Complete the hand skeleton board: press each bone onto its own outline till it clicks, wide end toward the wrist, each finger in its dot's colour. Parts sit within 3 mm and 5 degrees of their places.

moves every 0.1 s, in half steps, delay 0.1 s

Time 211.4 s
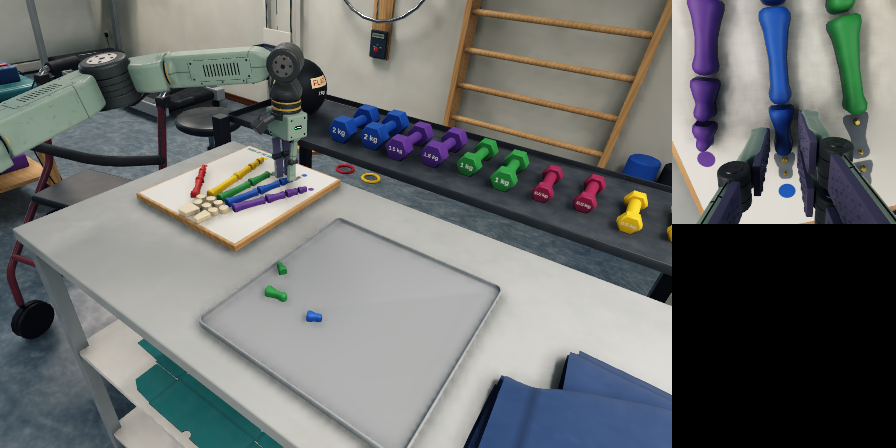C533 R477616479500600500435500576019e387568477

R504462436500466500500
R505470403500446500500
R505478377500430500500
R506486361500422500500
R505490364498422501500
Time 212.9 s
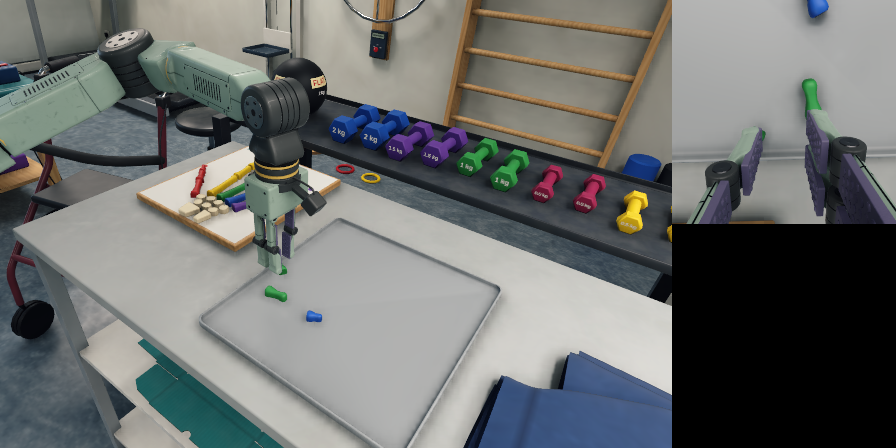C533 R481611390500600501443501418030e413552451

R501518471497468499500
R501512487498482501500
R501506497500492500500
hold
hold
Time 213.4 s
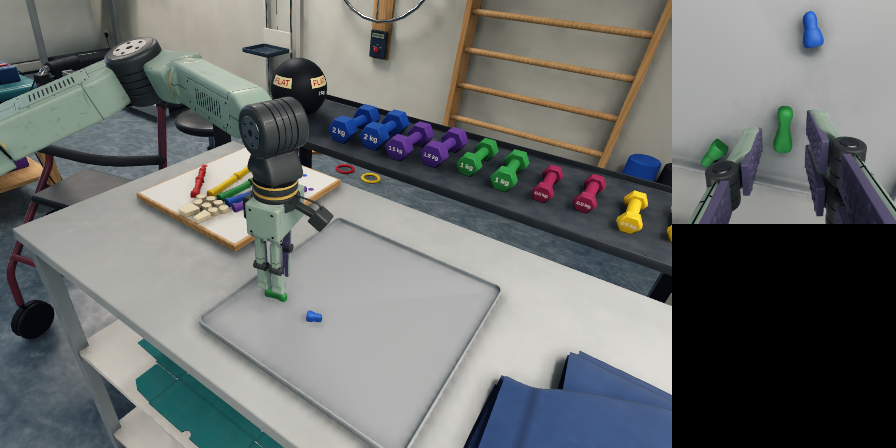C533 R482614385500600500462500408030e417555447

hold
R498516501
R498530501
R500536500
R502532499
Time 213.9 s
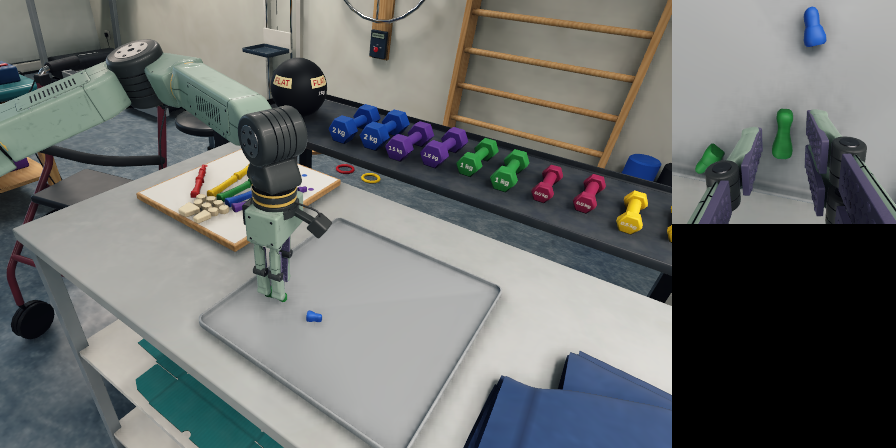C533 R481618385500600501461501408030e417556448

R500524500498502501500
R500514500
R500506500
R500502500
hold
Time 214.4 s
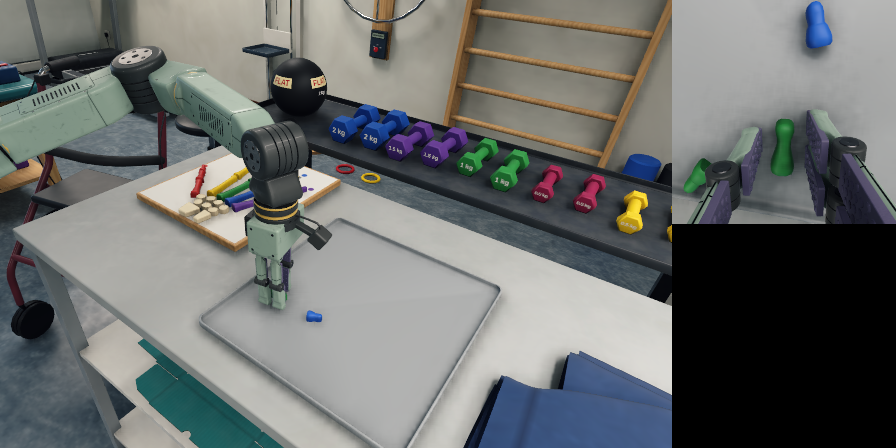C533 R482623384500600500461500408030e418559448

R500500500500500500470
R500500500
hold
hold
hold
hold
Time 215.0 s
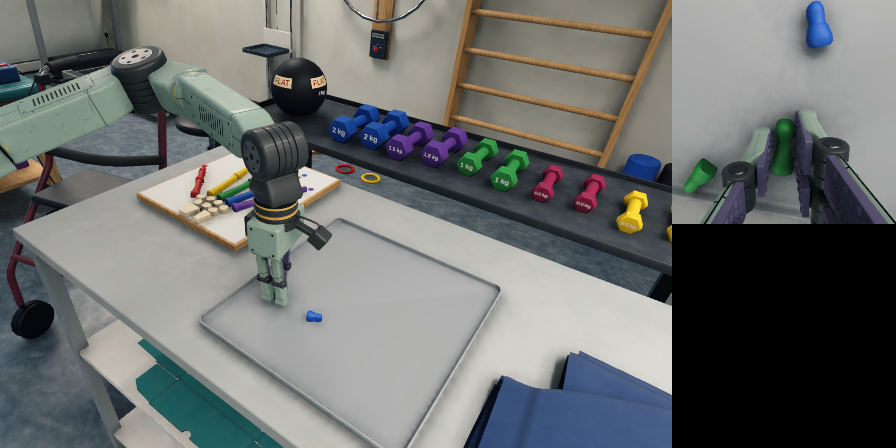C533 R482623385500600500461500408014e418559448

hold
hold
R500498500
R500488500
R500476500
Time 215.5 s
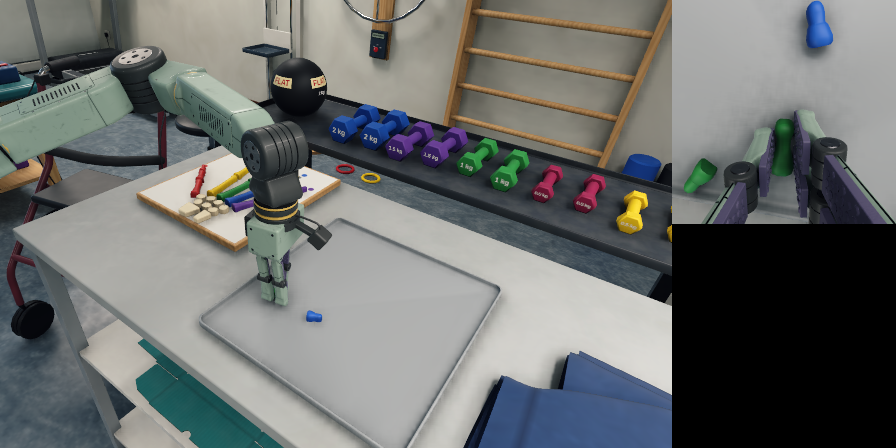C533 R482622385500600500461500408013e418559448

R500464500
R500458500
R500462500
R500476500
R500488500
